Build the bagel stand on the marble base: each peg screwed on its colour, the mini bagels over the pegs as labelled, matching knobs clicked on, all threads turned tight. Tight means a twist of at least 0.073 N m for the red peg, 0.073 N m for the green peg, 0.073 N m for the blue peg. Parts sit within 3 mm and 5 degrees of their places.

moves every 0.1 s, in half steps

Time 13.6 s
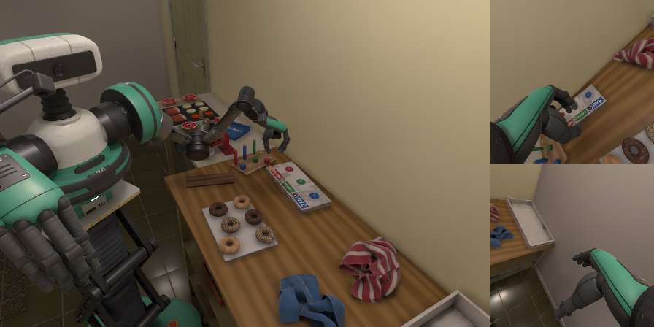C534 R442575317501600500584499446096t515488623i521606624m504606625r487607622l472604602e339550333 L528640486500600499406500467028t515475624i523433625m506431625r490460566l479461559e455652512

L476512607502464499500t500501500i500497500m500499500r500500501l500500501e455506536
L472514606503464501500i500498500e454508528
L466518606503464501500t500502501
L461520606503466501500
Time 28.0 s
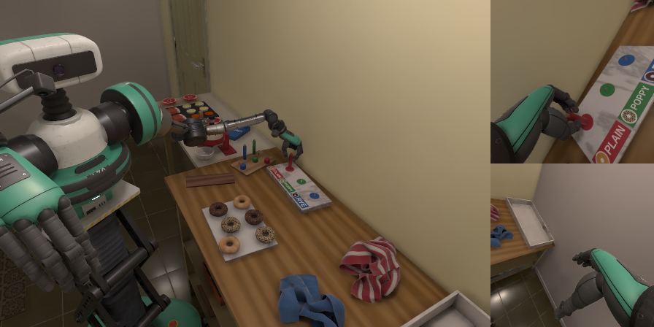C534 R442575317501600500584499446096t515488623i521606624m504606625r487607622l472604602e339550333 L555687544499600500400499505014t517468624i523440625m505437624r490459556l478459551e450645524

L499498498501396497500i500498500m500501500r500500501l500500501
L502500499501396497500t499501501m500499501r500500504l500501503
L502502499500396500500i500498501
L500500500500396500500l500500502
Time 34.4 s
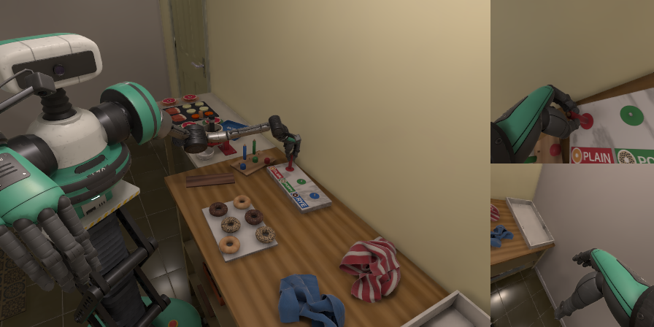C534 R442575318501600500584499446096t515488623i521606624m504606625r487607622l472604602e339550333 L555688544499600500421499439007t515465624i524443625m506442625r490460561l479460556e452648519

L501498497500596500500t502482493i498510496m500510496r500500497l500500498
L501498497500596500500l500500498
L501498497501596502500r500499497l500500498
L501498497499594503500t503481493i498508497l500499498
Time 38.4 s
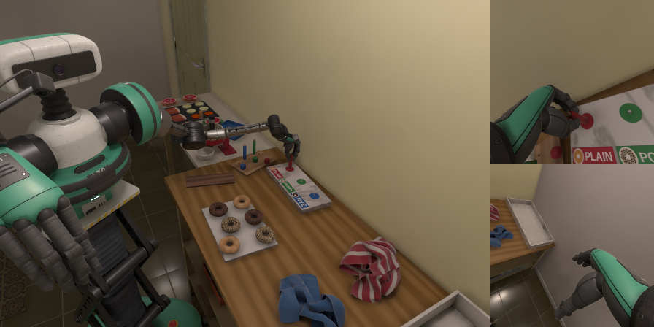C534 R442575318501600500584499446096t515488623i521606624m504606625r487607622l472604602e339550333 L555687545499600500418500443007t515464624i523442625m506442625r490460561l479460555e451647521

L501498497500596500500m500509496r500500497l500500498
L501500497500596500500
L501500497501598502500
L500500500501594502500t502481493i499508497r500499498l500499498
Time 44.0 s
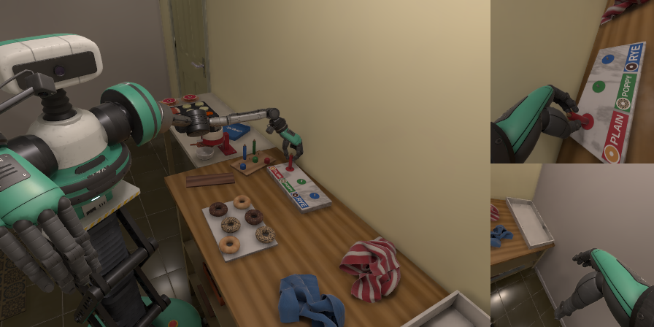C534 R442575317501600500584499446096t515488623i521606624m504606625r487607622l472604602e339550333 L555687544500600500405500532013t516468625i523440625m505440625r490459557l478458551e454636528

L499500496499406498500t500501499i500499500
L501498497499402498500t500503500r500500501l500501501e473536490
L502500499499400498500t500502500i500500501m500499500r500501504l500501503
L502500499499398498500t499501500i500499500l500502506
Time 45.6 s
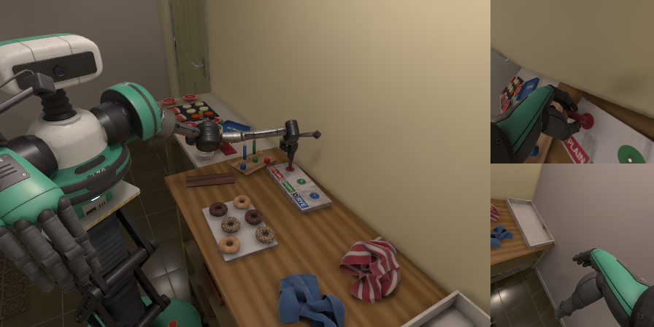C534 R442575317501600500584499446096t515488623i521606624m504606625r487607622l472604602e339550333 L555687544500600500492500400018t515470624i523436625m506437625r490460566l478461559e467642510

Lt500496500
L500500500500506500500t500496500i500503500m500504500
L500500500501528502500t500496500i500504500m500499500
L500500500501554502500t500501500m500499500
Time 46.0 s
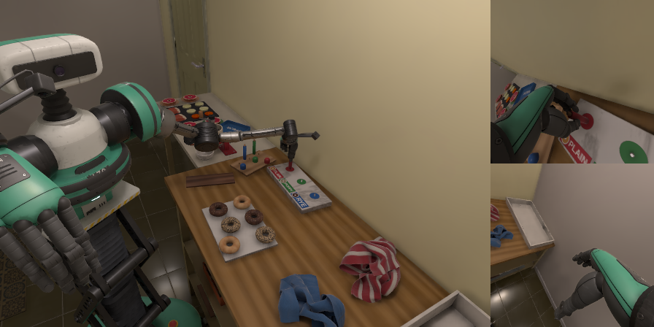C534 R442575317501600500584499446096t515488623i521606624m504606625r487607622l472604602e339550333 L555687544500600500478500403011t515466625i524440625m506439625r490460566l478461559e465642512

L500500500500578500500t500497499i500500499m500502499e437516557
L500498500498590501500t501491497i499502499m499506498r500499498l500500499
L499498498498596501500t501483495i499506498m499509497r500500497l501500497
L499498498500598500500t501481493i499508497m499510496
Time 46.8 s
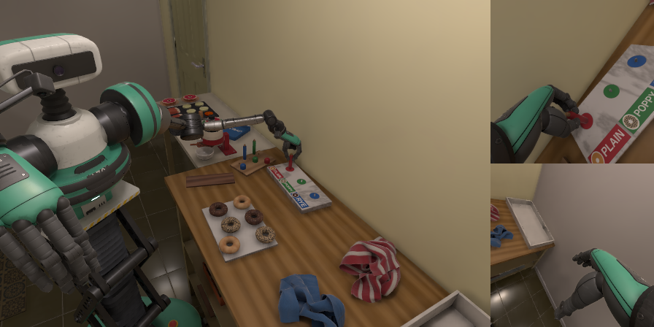C534 R442575317501600500584499446096t515488623i521606624m504606625r487607622l472604602e339550333 L555687544499600500400499501007t516464624i523443624m505441625r490460561l479461555e448641529

L503498501501592502500l500500498
L502500499498588501500
L502498499498560501500i499505498r500499498l500499498
L502498499500526500500
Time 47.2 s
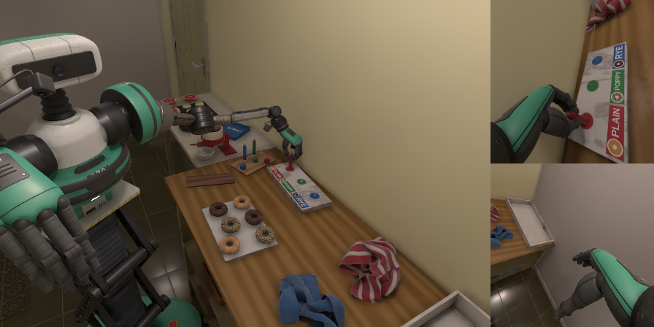C534 R442575317501600500584499446096t515488623i521606624m504606625r487607622l472604602e339550333 L555687544500600500413500550007t516464624i524443624m505442625r490460558l479460553e459633526

hold
L499498498r499499499l500499499
hold
Lt498483494i498505499m501508497l500499499
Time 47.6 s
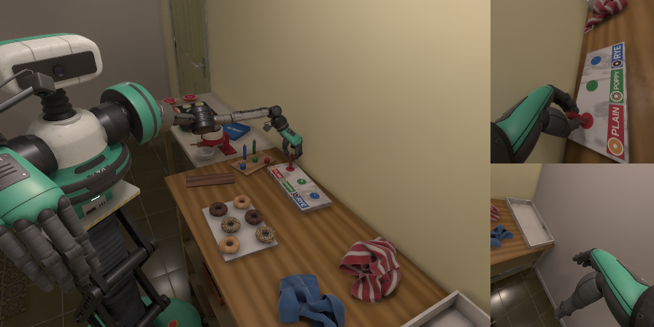C534 R442575317501600500584499446096t515488623i521606624m504606625r487607622l472604602e339550333 L555687544500600500414500551007t517464624i524443624m505442625r490459557l478459552e460632526

Lt498489497i499502500m500505498r500499499
Lt499495499i500501500m500502499
L501500497500498500500t501500500i501500500m499500500r500500501
L501500497500486500500t500501499i500499499m500499499r500501501l500501501
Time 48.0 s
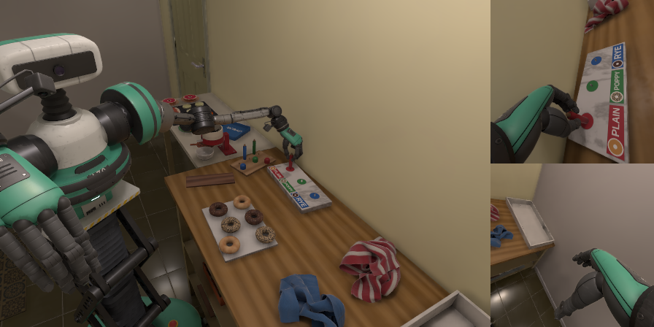C534 R442575317501600500584499446096t515488623i521606624m504606625r487607622l472604602e339550333 L555687544500600500413500549010t517466625i524442625m505441625r490458557l478458551e460632526

L501500497500470500500t500501499i500498499m500498499
L499500498498446501500t500501499i500497500m500497500
L499498498499420498500i500497500m500497500e447540513
L499498498499406498500t500501500i500499501
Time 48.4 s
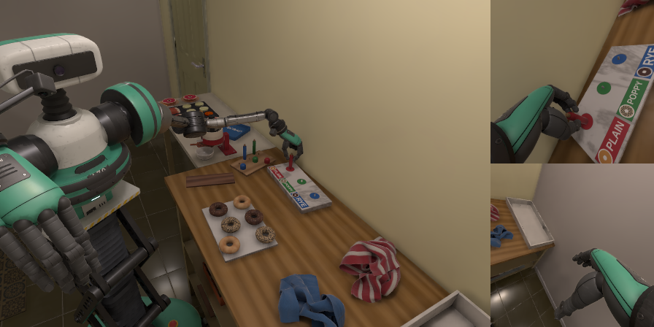C534 R442575317501600500584499446096t515488623i521606624m504606625r487607622l472604602e339550333 L555687544499600500401499515014t516468624i524440624m505438625r490459557l478459552e451638529

L500498500499402498500t500502500i500499500m500498500r500500502l501500502
L502500499499400498500t499502501i500498501r500502503l501501504
L502502499499398498500t499502500m501499500r500501505l501501503
L502500499499396498500i500498501
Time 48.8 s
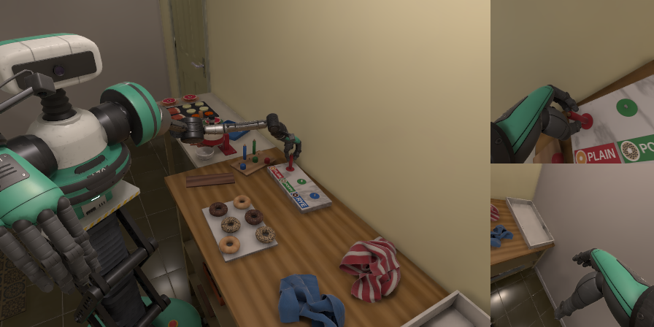C534 R442575317501600500584499446096t515488623i521606624m504606625r487607622l472604602e339550333 L555687544500600499421500439018t516470624i524438625m506436625r490460561l479460555e449643526

L500500500500396500500l500500502
L499500503500396500500i500499500r500500502
L499500503500396500500r500500502
L498498501501420502500r500500502l500500502
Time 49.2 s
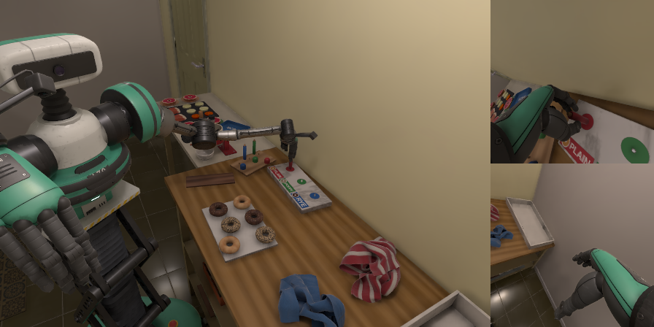C534 R442575317501600500584499446096t515488623i521606624m504606625r487607622l472604602e339550333 L556687545501600499482499402019t515470624i524437625m506436625r490460564l478460557e463642515

L499498498501460504500r500500502
hold
Ll501500501
hold
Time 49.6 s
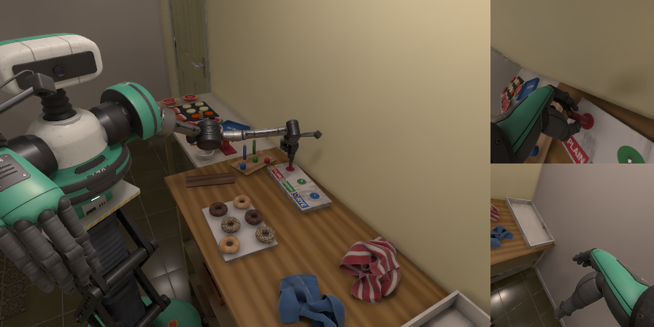C534 R442575317501600500584499446096t515488623i521606624m504606625r487607622l472604602e339550333 L555687544500600500492500400019t515470624i524436625m506436625r490460566l479460559e468640511

hold
L500500500500502500500t500498500i500503500m500502500l500501501
Lt500496500i500504500m500504500
L498500501500502500500i500504500
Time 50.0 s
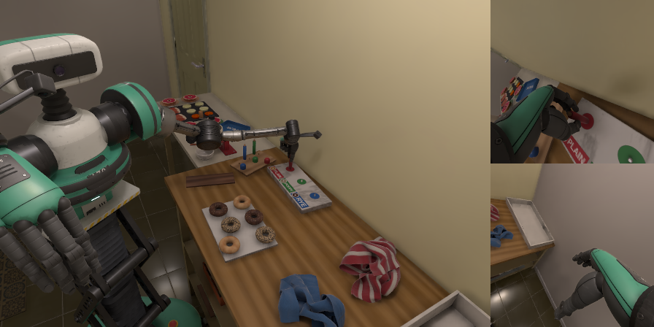C534 R442575317501600500584499446096t515488623i521606624m504606625r487607622l472604602e339550333 L556687544500600500491500400014t516468624i524439625m506439625r490460566l479461560e467640511

L498498501500506500500t499497500i500505500m500504500
L500498500500528500500t499497500i500502500m500504500
L500500500500554500500i499500500
L499500498500578500500t500496499i499503499m500501499r500499500l500500499
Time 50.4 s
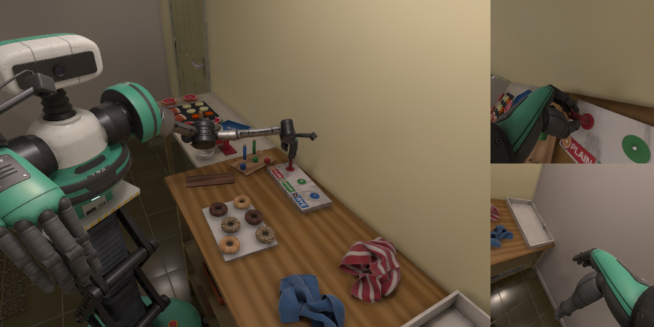C534 R442575317501600500584499446096t515488623i521606624m504606625r487607622l472604602e339550333 L555687545500600500465500406010t515466624i524440626m506442625r490460566l478461560e462642515

L499500498500592500500t501491497i499506498m500503498r500499498l501500497
L501498497500596500500t501488495i499508497m500504497r500500497
L501498497501596502500t501488496i498508497m500505498r500500497l501499497
L501498497501596502500t502487495i498509497m500506497r500500497l501499497
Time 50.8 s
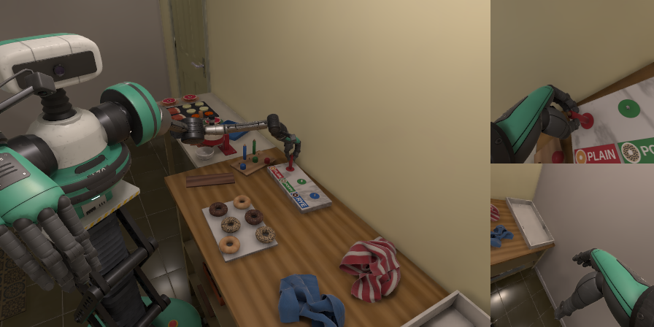C534 R442575318501600500584499446096t515488623i521606624m504606625r487607622l472604602e339550333 L555687545499600501413500451008t514464623i524441625m506442624r490460563l479461556e450643526

L501498497498596501500t502485495i498509497m500507497r500500497
L499498498498596501500t503484494r500500497l500500498
L499498498501596502500m500507497r500500497l500500498
L499498498501594502500l500500498
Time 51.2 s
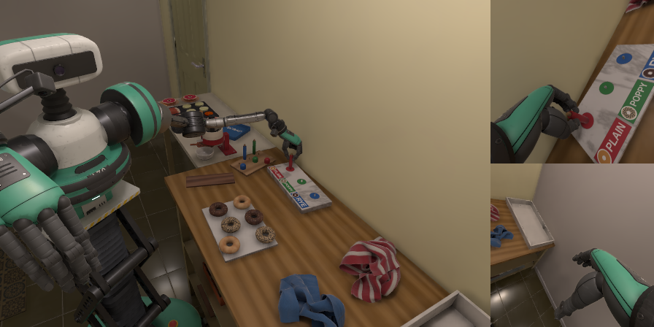C534 R442575318501600500584499446096t515488623i521606624m504606625r487607622l472604602e339550333 L555687545499600501402499518008t515465623i524442625m506442624r490460559l479460554e450638530

L501500496501588502500r500499497l500499498
L499498496500560500500
L499498496500526500500
hold
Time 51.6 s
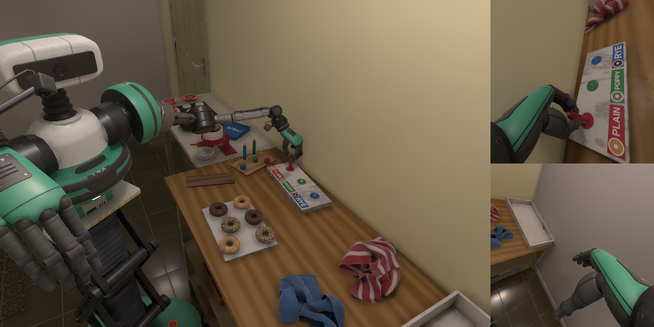C534 R442575318501600500584499446096t515488623i521606624m504606625r487607622l472604602e339550333 L556687545500600500414500551008t515465623i524442625m506442624r490459557l479459552e460632526

L499498496500502500500t503483494r499499499l500499499
hold
hold
L499498496501498502500t502486495i499507497m500506497r500499499
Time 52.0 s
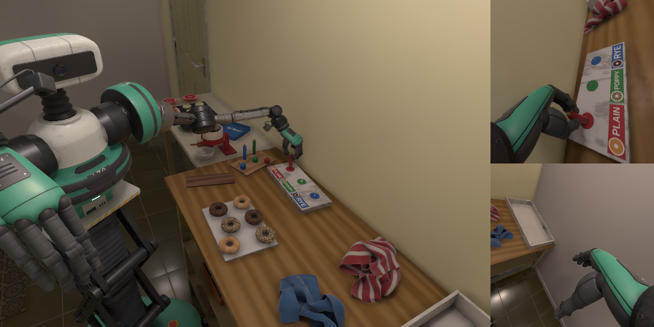C534 R442575318501600500584499446096t515488623i521606624m504606625r487607622l472604602e339550333 L556687545500600500414500551008t515465623i524442625m506442624r490458556l478458551e460631526

L499498496500494500500t501494498i499503499m500502499r500499500
L499498496500484500500t500501500i500499500m500499500r500501500
L499498496500466500500t500501500r500501500
L500500494500440500500t500501500i500498500m500498500e448536515
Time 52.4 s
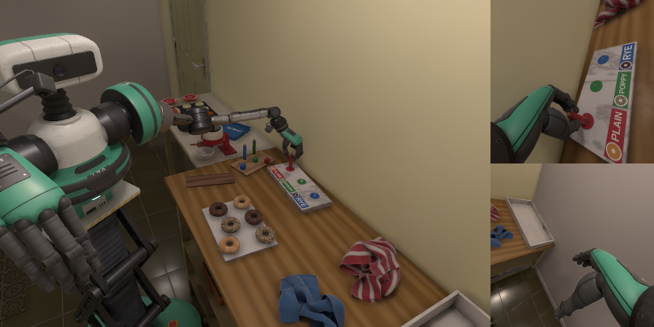C534 R442575317501600500584499446096t515488623i521606624m504606625r487607622l472604602e339550333 L555687544500600500406500535011t514467624i524441625m506441625r490459556l478458551e457634528

L499500496499416498500t501501500i500497500m500498500
L499498498499404498500t501502500m500497500e455536504
L499498498499402498500
L501500497501400497500t500500499
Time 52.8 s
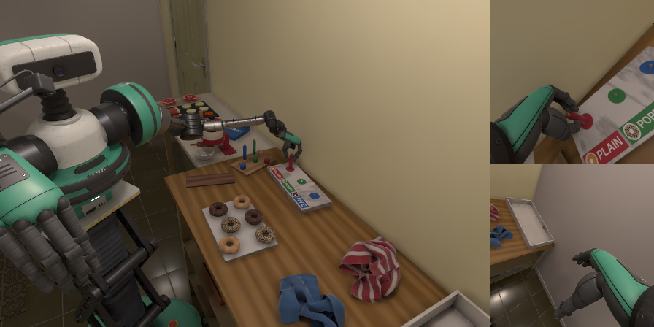C534 R442575317501600500584499446096t515488623i521606624m504606625r487607622l472604602e339550333 L555687544500600499405499468016t515469624i524438625m506437625r490459556l478458551e448641529

L502500499502398499500t500499500
L500500500502396499500
L501500502502396499500m500501500
L501500502502396499500t500501500i500499500m500500499r500501502l500501501
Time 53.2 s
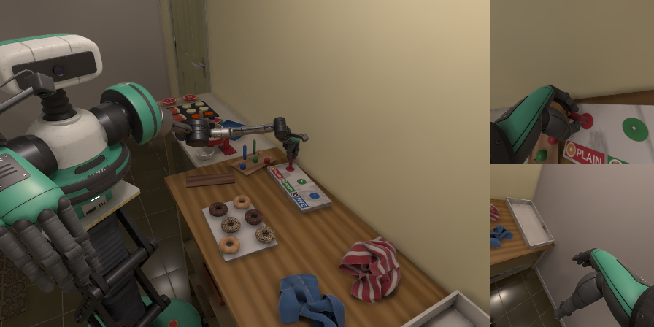C534 R442575317501600500584499446096t515488623i521606624m504606625r487607622l472604602e339550333 L556687545500600499452500412015t515468624i524438625m506438625r490459556l478458551e455643521

L499498503500398500500i500498500m500499500r500501504
L497498499500428500500r500499505l501502505
L497498499503468501500m500499501r500500506l501501504
Lt500501501
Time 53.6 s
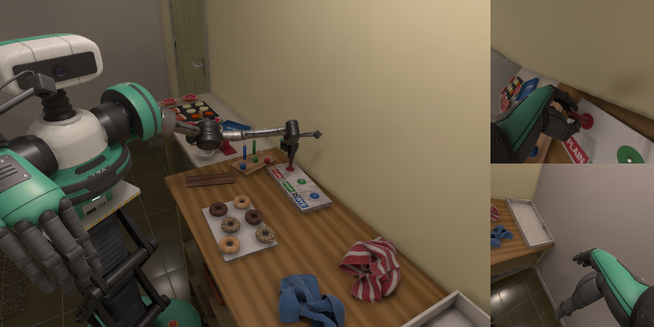C534 R442575317501600500584499446096t515488623i521606624m504606625r487607622l472604602e339550333 L555687544500600500492500400018t515469624i524436625m506437625r490459562l479460555e467640511

L498498501r500501504l501501503
Lt500500501i500501500m500501500r500500503l500501504
L500500500t500495500i500504500m500505500
L500500500500502500500t500494500
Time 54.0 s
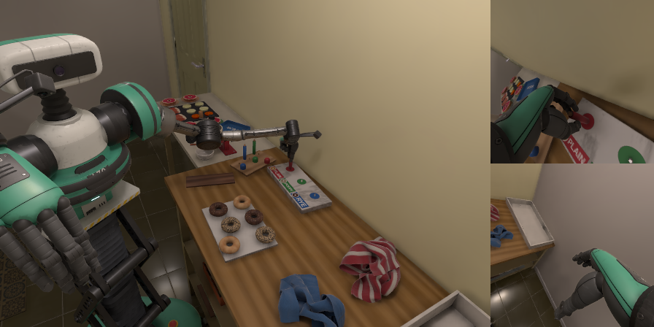C534 R442575317501600500584499446096t515488623i521606624m504606625r487607622l472604602e339550333 L555687545500600500492500400017t515469625i524437625m506438625r490460566l479462559e467640511

Lt500494500i500504500m500505500
L498498501500504500500t500498500i500501500m500501500
L500500500498524501500t501491497i499504499m500503498r500500499l501499499
L500500500498550501500t502484493i498507497m499507496r500500497l501500497
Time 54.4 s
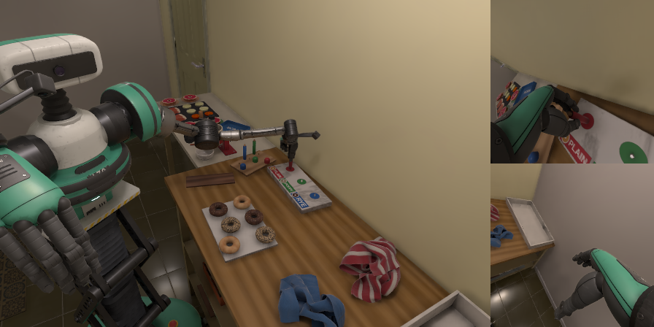C534 R442575317501600500584499446096t515488623i521606624m504606625r487607622l472604602e339550333 L555687544500600500480500402009t515465624i524440625m506441625r490460566l479461559e465641513

L500500500500574500500t502481492i498510496m499508496
L500498500500588500500r500500497l501500497
L500496500501596502500m500508497r500500497l501499497e439496556
L502496499500598500500
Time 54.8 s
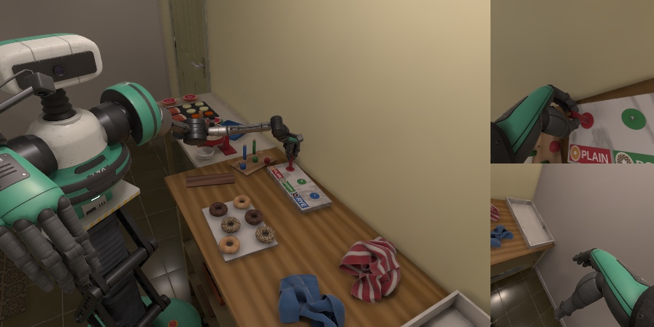C534 R442575318501600500584499446096t515488623i521606624m504606625r487607622l472604602e339550333 L555687545499600500425499434007t515464624i524441625m505442624r490460562l480461555e453643524

L501498497500596500500r500500497l500500498
L501498497500596500500r500500497l500500498
L501498497501596502500
L501498497501596502500r500499497l500499498
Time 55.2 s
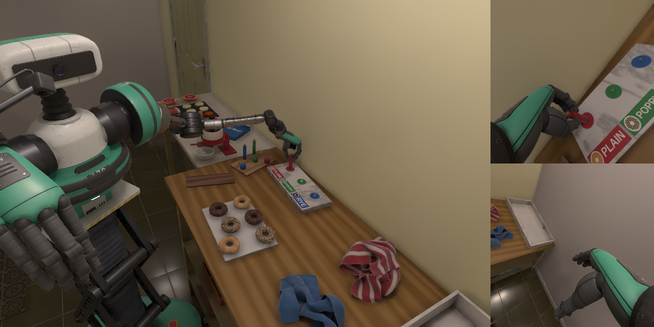C534 R442575318501600500584499446096t515488623i521606624m504606625r487607622l472604602e339550333 L555687545499600501400499497007t515464624i524441625m506443624r490460559l479460553e448639530

L501498497500594500500
L501500496498592501500
L499498496498568501500
L499498496500532500500t501481493r499499499l500499499
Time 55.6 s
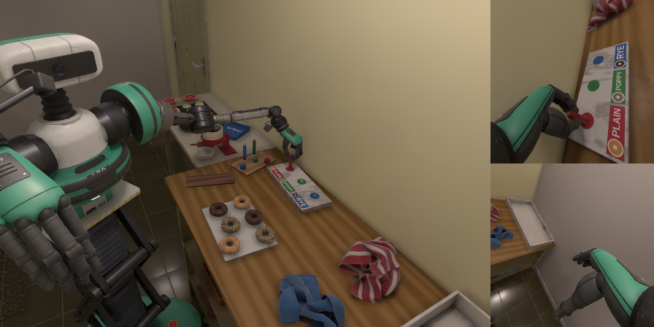C534 R442575318501600500584499446096t515488623i521606624m504606625r487607622l472604602e339550333 L555687545501600500413501550007t515464624i523441624m506443624r490459557l479460552e459632527

hold
hold
Lt501482493m500506497r500499499
Lt500491498i499504499m500503499r500499500
L499498496501496502500t500501500i500499500m500500499r500501500
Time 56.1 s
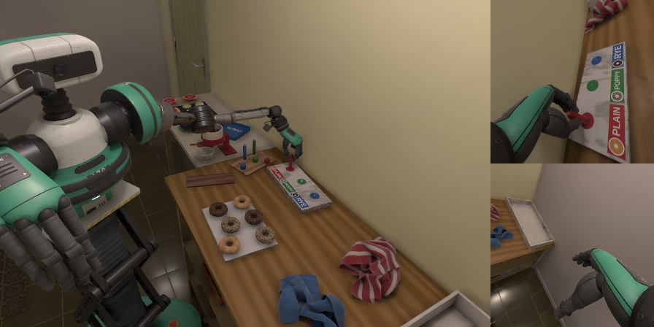C534 R442575318501600500584499446096t515488623i521606624m504606625r487607622l472604602e339550333 L555687545501600500414501551008t515465624i523441625m506443624r490458556l478459551e460631527

L499498496501484502500m500499500r500501500
L499500496500466500500t500501500i500498500m500498500
L499500496498440501500t501501499i500498500m500498500e450536514
L499500496497416499500t501501499i500497500m500497500e448552502
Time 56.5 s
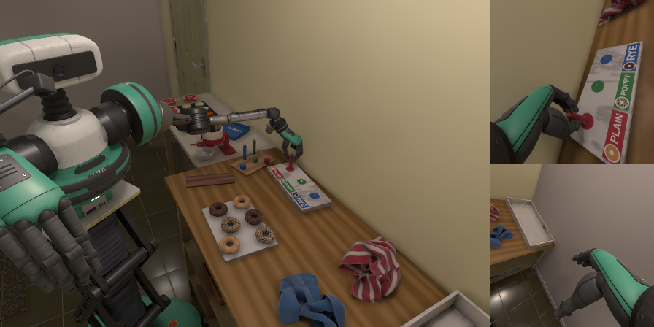C534 R442575317501600500584499446096t515488623i521606624m504606625r487607622l472604602e339550333 L555687544499600500404499528013t514468624i523439625m506440625r490459556l478459551e454635529

L499498498499402498500i500499500e459552490
L500498500501398497500t500501500
L500500500502396499500i500501500
L502500499502396499500
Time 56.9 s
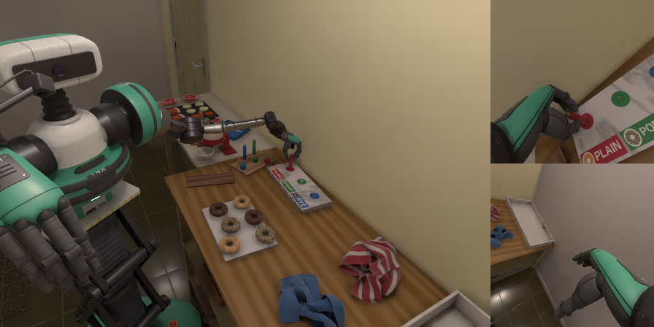C534 R442575317501600500584499446096t515488623i521606624m504606625r487607622l472604602e339550333 L555687544500600499409499458015t515469624i523438625m506438625r490459556l478459551e449644526

L502500499502396499500
L501500502502396499500
L498500501500396500500t500501500i500499500m500499500r500501504l500500503
L498500501500400500500i500498501l500501503
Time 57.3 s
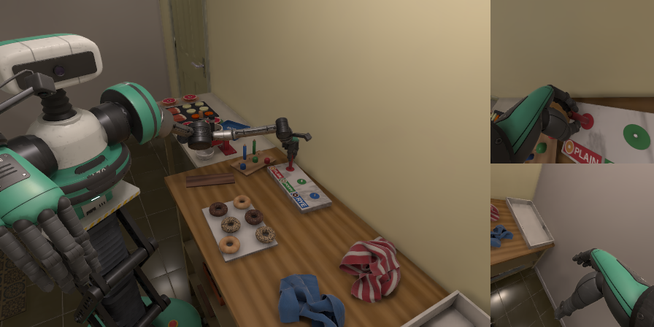C534 R442575317501600500584499446096t515488623i521606624m504606625r487607622l472604602e339550333 L555687545500600499462499407015t515469624i523439625m506438625r490459557l478459551e460644516

L498498501503432501500t500501501m501498501r500501507l501502506
L497498499503472501500l500501503
Li500499500r500500504
L498498501r500500502l500500502
